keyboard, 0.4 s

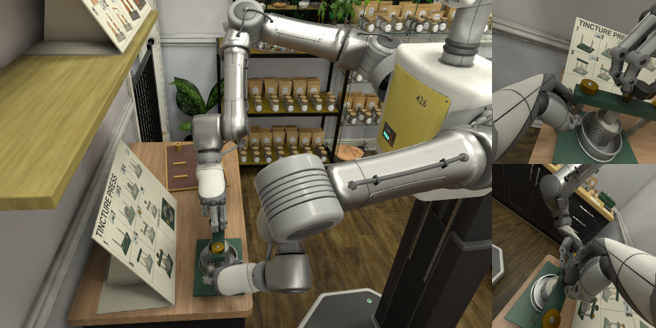R -57 655 719, 1 100 1, 9 1 -100, 37, tips 14 25 134, 27 77 135, 7 79 135, -11 45 61. L -52 756 639, -31 64 70, 92 0 40, 7, tips 17 -38 133, 27 -60 136, 7 -63 135, -11 -46 60. Base. Camera 1600, 1 56 83, 100 -2 0

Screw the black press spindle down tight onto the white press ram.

R> d2 e17 x15 thumb 0 0 1 index 0 -1 0 ring -1 2 -1 L> x7
